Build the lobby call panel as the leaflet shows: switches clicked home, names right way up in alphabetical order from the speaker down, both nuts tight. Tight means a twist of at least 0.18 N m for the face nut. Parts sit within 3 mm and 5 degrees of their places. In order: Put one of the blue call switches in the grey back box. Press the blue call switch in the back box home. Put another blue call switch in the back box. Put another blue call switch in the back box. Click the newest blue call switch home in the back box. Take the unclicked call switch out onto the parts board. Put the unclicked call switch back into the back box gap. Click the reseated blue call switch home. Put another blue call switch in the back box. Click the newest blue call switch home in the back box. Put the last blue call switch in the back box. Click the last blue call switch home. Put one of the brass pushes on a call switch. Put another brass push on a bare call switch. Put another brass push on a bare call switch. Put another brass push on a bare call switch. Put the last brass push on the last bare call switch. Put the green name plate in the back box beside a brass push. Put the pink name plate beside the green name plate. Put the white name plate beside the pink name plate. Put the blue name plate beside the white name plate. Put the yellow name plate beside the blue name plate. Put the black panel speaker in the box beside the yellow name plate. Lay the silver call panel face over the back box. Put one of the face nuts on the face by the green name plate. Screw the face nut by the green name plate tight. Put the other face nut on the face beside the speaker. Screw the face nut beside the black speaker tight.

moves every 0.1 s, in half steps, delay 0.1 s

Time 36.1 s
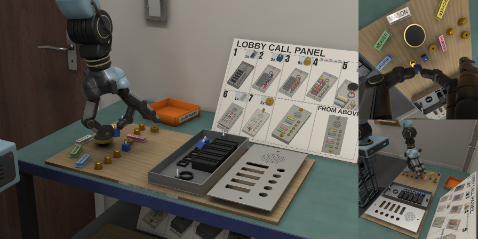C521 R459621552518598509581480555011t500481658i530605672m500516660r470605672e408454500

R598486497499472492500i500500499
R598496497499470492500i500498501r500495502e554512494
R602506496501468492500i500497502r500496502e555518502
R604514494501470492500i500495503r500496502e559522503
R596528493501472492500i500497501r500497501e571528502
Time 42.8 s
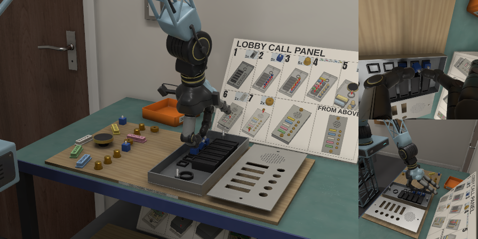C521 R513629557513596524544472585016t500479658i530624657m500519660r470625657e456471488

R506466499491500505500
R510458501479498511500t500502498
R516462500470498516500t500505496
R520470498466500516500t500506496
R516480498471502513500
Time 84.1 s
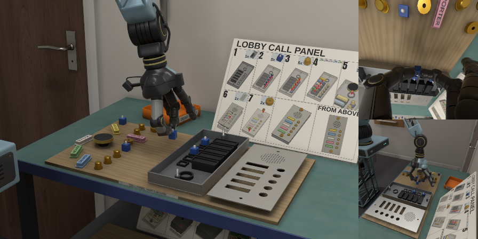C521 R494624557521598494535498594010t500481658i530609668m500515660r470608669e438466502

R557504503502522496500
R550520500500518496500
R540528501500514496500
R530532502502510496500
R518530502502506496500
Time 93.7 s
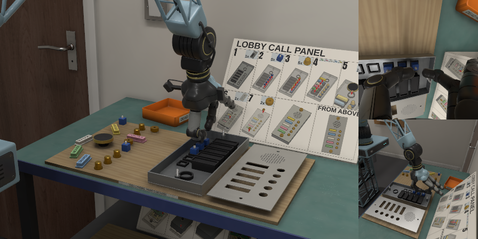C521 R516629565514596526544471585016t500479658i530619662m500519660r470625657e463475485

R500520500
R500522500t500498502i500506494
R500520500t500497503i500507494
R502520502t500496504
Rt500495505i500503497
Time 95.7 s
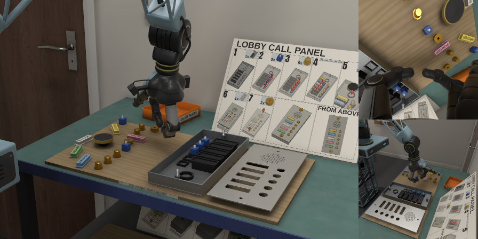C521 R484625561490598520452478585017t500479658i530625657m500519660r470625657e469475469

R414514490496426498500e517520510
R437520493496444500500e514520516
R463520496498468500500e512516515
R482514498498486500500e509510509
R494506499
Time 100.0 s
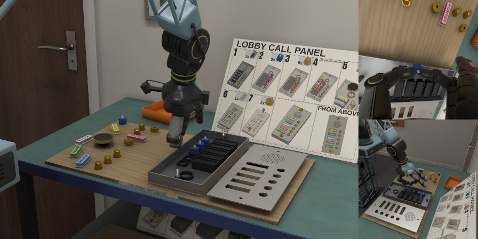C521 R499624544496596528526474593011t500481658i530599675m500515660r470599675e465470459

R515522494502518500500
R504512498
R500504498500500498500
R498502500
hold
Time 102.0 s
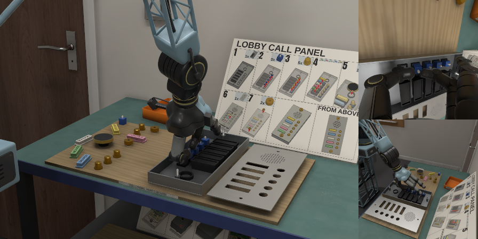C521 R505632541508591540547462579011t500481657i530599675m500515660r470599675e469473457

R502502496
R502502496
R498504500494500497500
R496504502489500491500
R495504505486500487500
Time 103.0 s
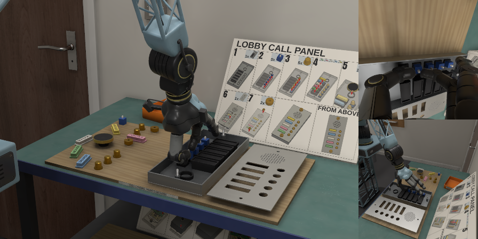C521 R505633541515594530544466583011t500482657i530599675m500516660r470599675e460468473

Ri500500499m500492496
Rt500502499i500500499m500497498
Rt500499500i500501500m500501500
Ri500501500
Rt500498500m500501500
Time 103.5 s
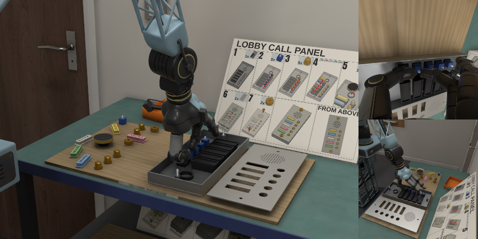C521 R505633541515594530544466583011t500481657i530600674m500516660r470599675e459468473

Rt500498500i500503498m500503500r500505497
R500498500i500514491m500502500r500514491
R500492502t500499501i500519487r500515491
R500484504498500500500i500518487r500515490
R503478508496500500500i500513490r500513490
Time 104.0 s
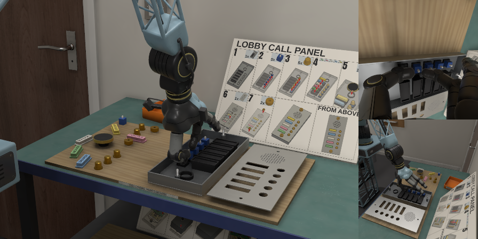C521 R505632541515594530544466583016t500479657i530613666m500518660r470613667e459468473

R506476515496500502500i500508494
R511482527496498502500i500505496
R516490532496498500500r500505496
R514498533496500500500e506510519
R509502525r500504496e510512513
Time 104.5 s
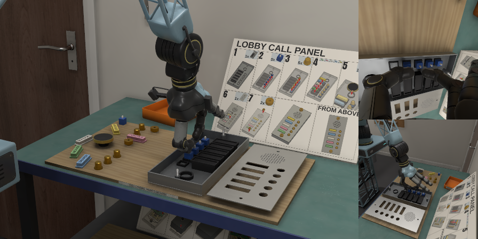C521 R508628547514595527544470585016t500479658i530624657m500518660r470622659e457467476

R505506511r500502498e505508511
R502510504
R500514500
R500518500
R500520502
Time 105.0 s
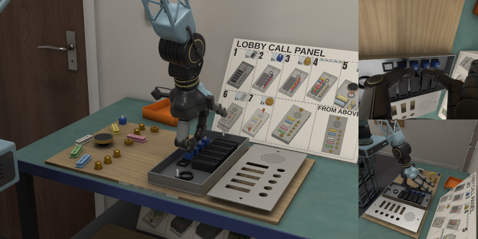C521 R509629550514596526544471585015t500480657i530624657m500518660r470625657e458469478

R498520502
Rt500496503
R500518502t500496504
Rt500495505
Rt500494506
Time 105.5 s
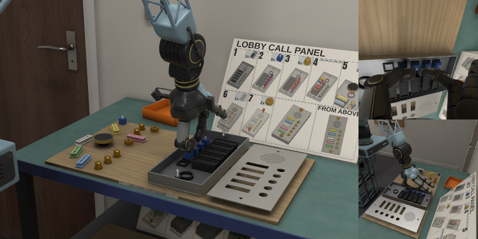C521 R509630549513596525544472585013t500482655i530624657m500518660r470625657e459469479

hold
R500512504t500493506
R500504504t500493506
R495494507504502500500t500493506
R487482512504508500500
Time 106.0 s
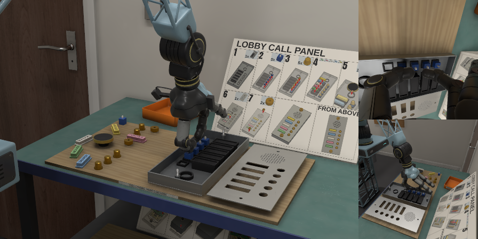C521 R509629550513596525544472585016t500479659i530624657m500518660r470625657e458469479

R475476525502520500500
R462478539500530500500t500502498e443480549
R455486548498534500500t500504496e442486557
R457494545498534500500e445492563
R457496545498534500500e447496563
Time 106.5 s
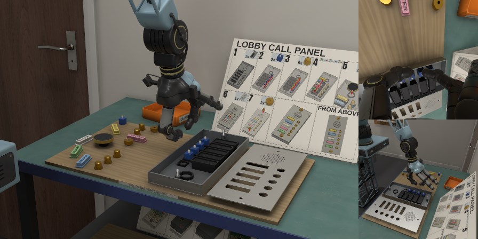C521 R501625559517596521563473572018t500477660i530624657m500518660r470625657e448465488

R455498548496534500500e450500558
R451500550496536502500e452504558
R446500555498540502500e456506555
R444500559498544502500e462510551
R443500561498546502500e458514555
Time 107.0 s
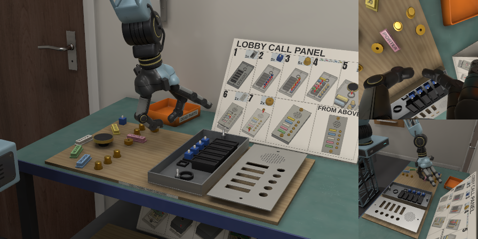C521 R489624571521597513583475549016t500479658i530624657m500518660r470625657e435465503

R439500566498546502500
R434500570498550504500
R428500577498556504500
R425502579498560504500
R423504582500560504500
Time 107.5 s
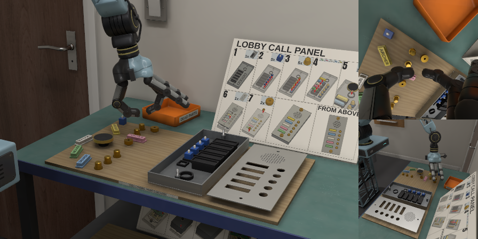C521 R471624592521598500598479499016t500479658i530624657m500519660r470625657e422470520

R430510573500554504500e462538557
R446516557500542504500
R464520540500530504500
R480516522500516502500
R493512507
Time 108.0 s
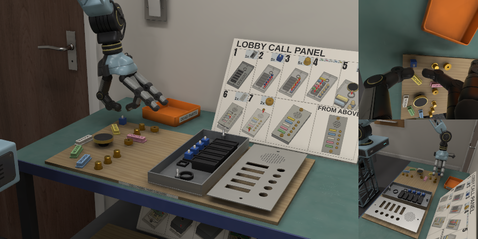C521 R456628607516598493590482461016t500479658i530624657m500519660r470625657e413479534

R498506500502500500500
hold
hold
hold
R500502500
R498508500500502500500
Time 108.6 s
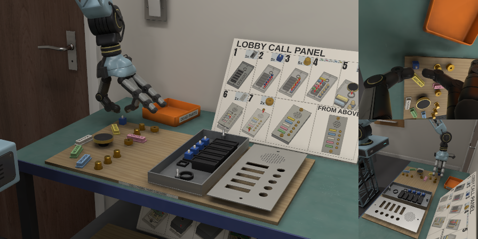C521 R455629608516598493590483459016t500479658i530624657m500519660r470625657e412481536

R498516502
R498520502500502500500
R498520500
R500518500
R500514500
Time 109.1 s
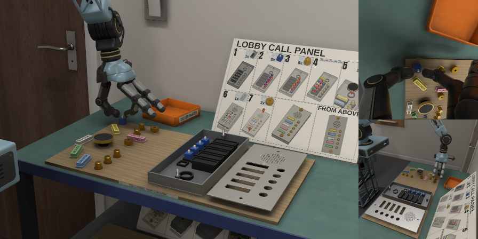C521 R455634609516598493589483458016t500479658i530624657m500519660r470625657e412483538

R500508500
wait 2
Rt500501500m500498500
Rt500504500m500495500
Rm500495500
Rt500505500m500494500
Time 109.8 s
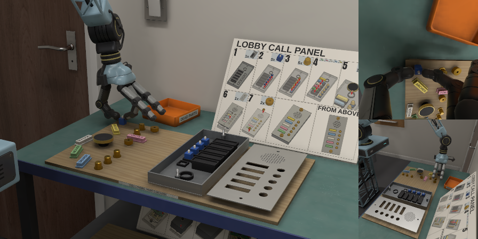C521 R455635609516598493589483458014t500479658i530624657m500517660r470625657e412484539

Rt500500499m500498499
Rt500502497i500498502m500494496r500496503
Rt500502497i500496504r500493506
R502496500t500504498i500494505m500494497r500493506
R502486498i500494505r500493506
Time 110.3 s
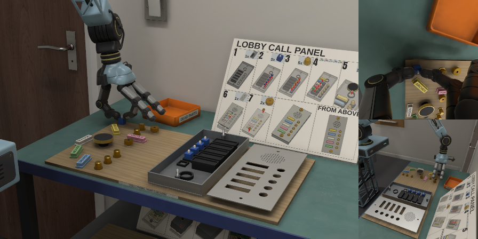C521 R455635609516598493589483458011t500480658i530623659m500515660r470622659e412484539

R507470487500494500500t500505498i500494504m500493497r500492506
R515456474500486498500t500505498i500493505r500492506
R527450457502474498500t500506497i500492506m500491496r500493505
R537452439502464498500i500492505r500493504
R549464424502456498500i500492505m500490495r500494503
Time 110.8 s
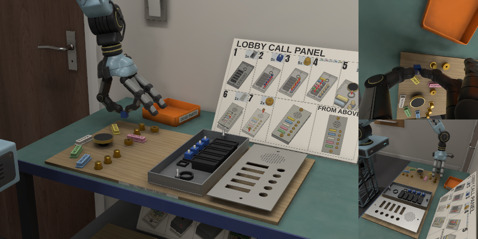C521 R458627604518598495593482468010t500481658i530613666m500515660r470611668e413477531

R554478415504450496500t500507497i500493504r500494503
R556490411504450496500i500492505r500492504
R554496413504450498500i500492504r500491504
R555500417504452498500e543472435
R551500422504456500500i500496502m500489494r500495502e535478439
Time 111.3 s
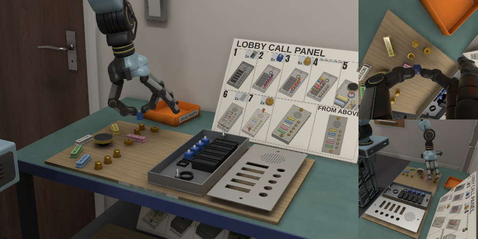C521 R472621581521598507597479512010t500481658i530601674m500515661r470600674e422464512

R544500428504460500500i500496502e536482443
R539500439504466500500e538488447
R536500447502470500500e538492449
R532500450502470500500e542494447
R532500450504472500500e544496445
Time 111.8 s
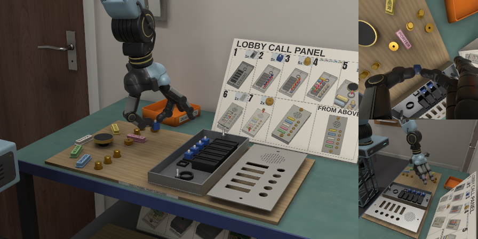C521 R483621563517597518586477545010t500481658i530595676m500515661r470595675e431460496

R533502452502474502500e546498444
R531502456502474502500e548502444
R529502456502474502500e545502440
R531502454504474500500e545506440
R533508452504472502500e549510440
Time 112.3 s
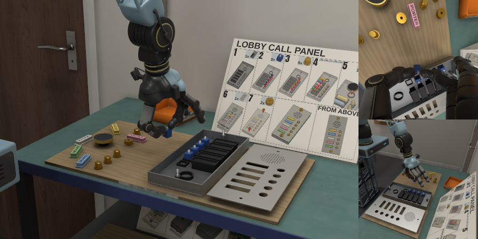C521 R491621550512596524572475565010t500481658i530595676m500515661r470595676e443459481

R532514450502470502500e551514440
R533518452502472502500e552520442
R529526456504476502500e554526447
R524530465504480502500
R516526478502486502500
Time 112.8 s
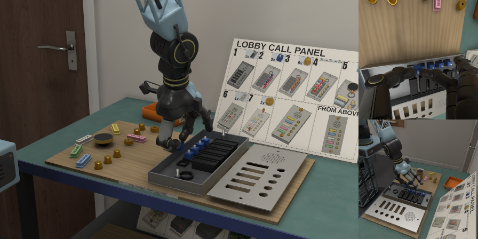C521 R499625537504596529553473581010t500481658i530595676m500515661r470595676e456464466

R507516491500494500500
R500508498
hold
hold
hold
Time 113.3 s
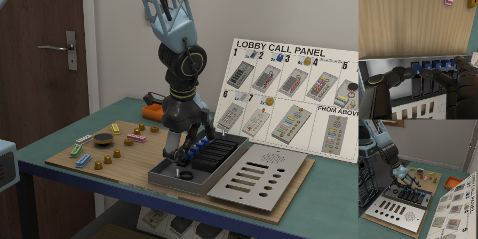C521 R501630534502595530547473584010t500481658i530595676m500515661r470595676e461467462

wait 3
Ri500507497r500505498
Rr500507497
Ri500507497
Ri500507496r500507496
Ri500506496r500507496
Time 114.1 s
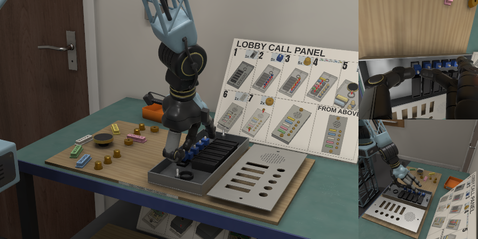C521 R501629534502595530547473584010t500481658i530601674m500515661r470601673e461467462

Ri500506496r500506496
Ri500506496r500506496
Ri500506496r500506496
hold
hold
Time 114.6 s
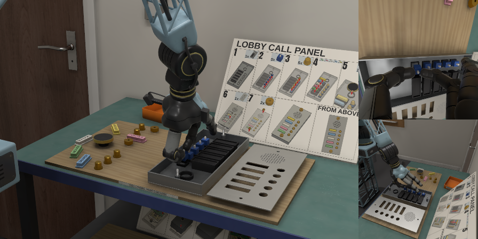C521 R501629534502595530547473584010t500481658i530610668m500515661r470609668e461467462

R500504498508498497500
R498508498513498492500
R498510496511500495500
R496508498506500497500
R500508500
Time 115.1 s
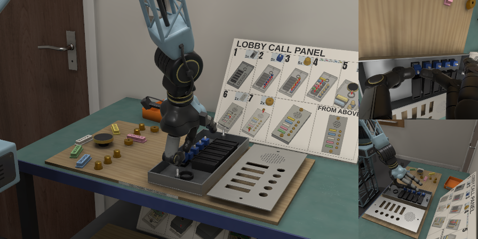C521 R501631534505593536546466582010t500481658i530612667m500515661r470612666e464468457

R500506500
R500504500
hold
R500502498
R500502496
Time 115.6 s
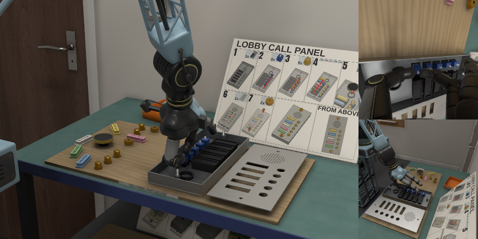C521 R501632534506593537546465582010t500481659i530612667m500515660r470612666e465469456

R502502496
R502504496
R500506498494500497500
R498504502489500491500
R496504504486500487500
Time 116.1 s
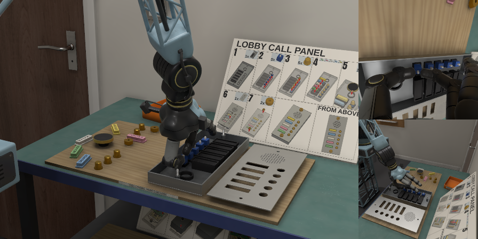C521 R501633533507593535545466582010t500481658i530612667m500515660r470612666e464469458

R496502504488500487500
R498502504491500493500
hold
hold
R500502500500504498500
